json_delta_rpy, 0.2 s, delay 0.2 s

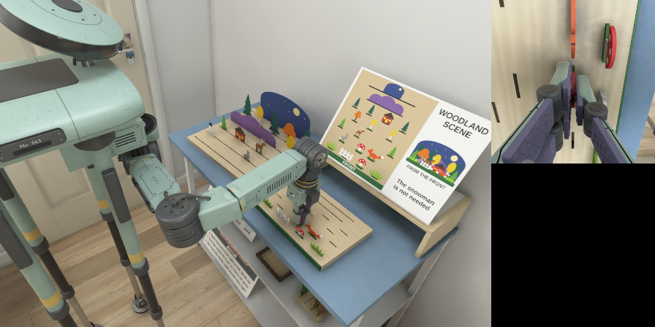R 542 -386 51, -1 0 -100, -100 1 1, 2. Base. Camera 3 -839 824, 46 62 -63, 81 -59 1

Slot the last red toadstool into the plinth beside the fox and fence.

{"arm": {"position": {"x": 0.0, "y": 0.0, "z": -0.6}, "grip": 0.11}}
